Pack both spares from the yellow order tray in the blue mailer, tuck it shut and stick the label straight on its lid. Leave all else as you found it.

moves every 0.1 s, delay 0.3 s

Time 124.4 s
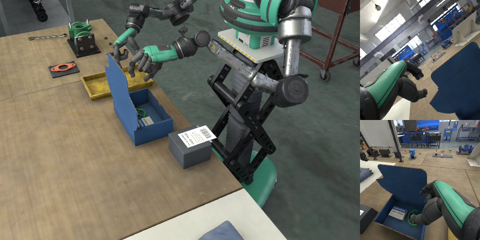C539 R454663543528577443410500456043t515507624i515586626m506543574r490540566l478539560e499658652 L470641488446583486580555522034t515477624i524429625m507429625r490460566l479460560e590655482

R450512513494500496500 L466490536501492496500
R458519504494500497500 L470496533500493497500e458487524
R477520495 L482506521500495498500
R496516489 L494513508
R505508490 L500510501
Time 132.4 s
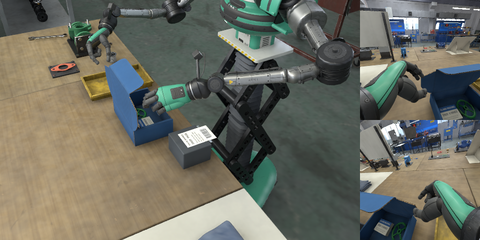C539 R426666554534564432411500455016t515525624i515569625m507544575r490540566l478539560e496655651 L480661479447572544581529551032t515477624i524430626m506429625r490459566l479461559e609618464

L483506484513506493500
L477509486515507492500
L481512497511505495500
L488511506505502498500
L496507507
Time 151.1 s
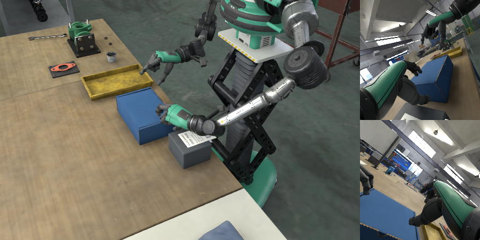C539 R474675538437570468437429468055t515499625i515594625m506544574r490541566l479539559e534676645 L491696500453575546566564462066t515494625i524413625m506414625r490460566l478461559e590622464

R500500500500499500500i500498500 L501499500t500499500i500502500m500502500
R497501501500494500500t500506500i500492500 L508494501500497502500t500493500i500508500m500508500
R492502502501487499500t500510500i500488500 L518487502499492503500t500489500i500512500m500512500
R487503503502480499500t500510500i500488500 L531480503498486504500t500488500i500512500m500512500
R485503504502475499500t500509500i500488500 L540475505498481506500t500489500i500505500m500505500
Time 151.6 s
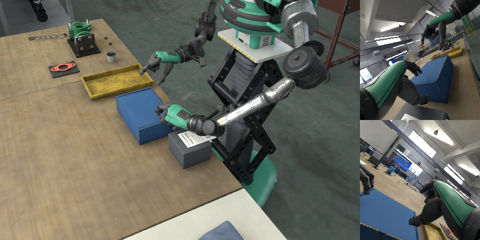C539 R474676538437571468437429468054t515499625i515593625m506544574r490541566l479539559e534676645 L490696500454575547566564462065t515493624i524413625m506413625r490460566l478461559e590622464

R484503504501473499500t500509500i500495500e453469535 L544478504498479507500t500497500i500505500m500505500
R483504504501473499500t500509500i500496500e451463531 L543484502498478507500t500497500
R482504503501473498500t500500499i501496500 L539492500498477507500t500499500i500502500m500501500
R482504502502473498500t500504499i501490499m500500498r500500499l500500499 L536499497497476507500t500493499i500504499m500503499r500500499l501500499
R482504502502473498500t500502500i500499500m500500501r500500501l500500501 L533505495497476507500t500499500i500501500m500501500r500500501l501500500
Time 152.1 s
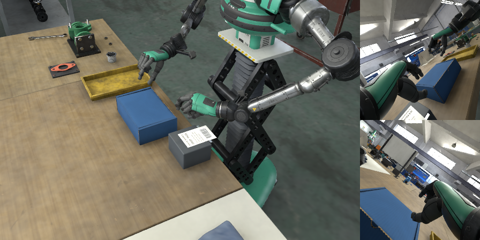C539 R468678539455572448455431443030t515515625i515576625m506544574r490541566l479539559e518666660 L508686500435571527568570481037t515479624i524428626m506428625r490460566l478461559e616617465

R482503503501474499500t500506499i500497499m499500500r499500500l500501500 L530509494497477507500t500499500r500500501
R481503504501474499500t499501500i499505500m500500501r500500501l500500501 L529512495497477507500t500501500
R481503503502474498500 L529514495497476507500
R482503503502478498500t500499501 L527516493497476507500
R487503502502483499500 L522518491497477507500
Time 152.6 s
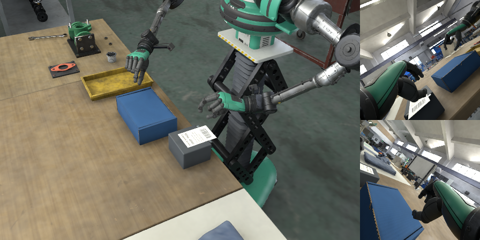C539 R460680539485574435486433427021t515520624i516570625m506544574r490540566l479539559e494643667 L526686496422562494562578506031t515476624i524430625m506430625r490460566l479461559e626613468

R494502501502489499500 L510517491498483505500
R498500500 L497514491499491503500e484520500
L492508494
L495503498
hold
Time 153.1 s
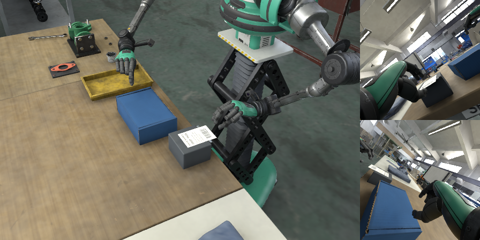C539 R455681540506576436507435424024t515519625i515574625m506544574r490540566l479539560e481628658 L536693491424554464549584523031t515476624i524430626m506430625r490460566l479461559e620626469

hold
L499501499t500496500i500505500m500505500
L496502497
L492503496t500496500i500506500m500505500
L490504495t500497500i500506500m500505500
L490504494t500497500i500506500m500505500
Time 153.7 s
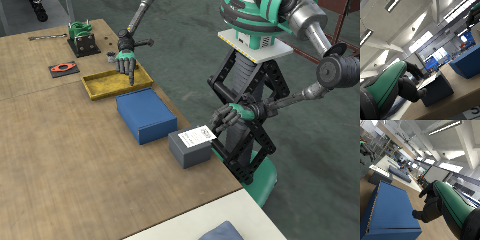C539 R455681540507577436507436424024t515520625i515575625m506544574r490540566l479539560e481628658 L534695489424553462548585524029t515475624i524431626m506431625r490460566l479461559e617628469

L491503495t500497501i500506500m500505500
L494502496t500497501i500506500m500505500
L497501498t500496500i500506500m500505500
Lt500494500i500506500m500506500
Lt500493500i500505500m500506500
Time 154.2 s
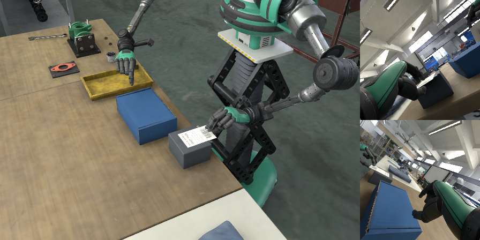C539 R455681540507577436507436424024t515520625i515575625m506544574r490540566l479539560e481628658 L529697487424553462547585524015t515470624i524441626m506440626r490460566l479461559e615630469

Lt500494500m500505500
Lt500498499i499503499m500501499
Lt501491496i498507497m500503497r500500499l500500499
L500499500t501483494i497510496m499507496r500500497l500500498
L500497500t502479492i497512495m499509496l501500497
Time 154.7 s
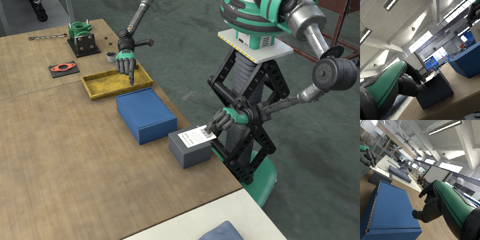C539 R455681540507577436507436424024t515520625i515575625m506544574r490540566l479539560e481628658 L528698487424553462547585524001t515464625i524448626m506448626r490460566l479461559e615630469

L500495500t502481493r500500497
L500493500t502483493i497512495m500509495r500500497l501500497
L499488500r500500497
L498482499r500500497l500500498
L497475499r500500497l500500498
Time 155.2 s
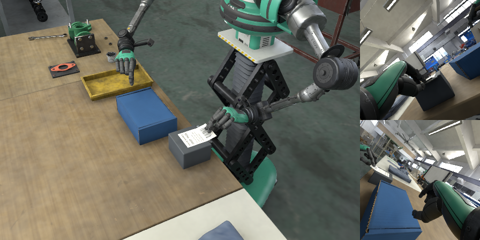C539 R455681540507577436507436424024t515520625i515575625m506544574r490540566l479539560e481628658 L528696486424553462547585524000t515460624i524449626m506449625r490460563l479461557e615629469

L496469498
L493465498r500499498l500499498
L489465499500499500500
L480471507
L471480517r499499499l500499499
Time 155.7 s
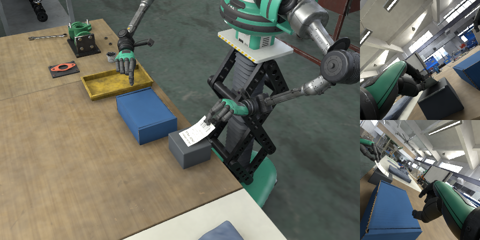C539 R455681540507577436507436424024t515520625i515575625m506544574r490540566l479539560e481628658 L526686486424553462548585524000t516459623i525450625m507449625r491460559l479461553e620623468

L464490525
L460496529e462530498
L459500531t502485494r500499499l500499499e456532501
L459501531
L460501532
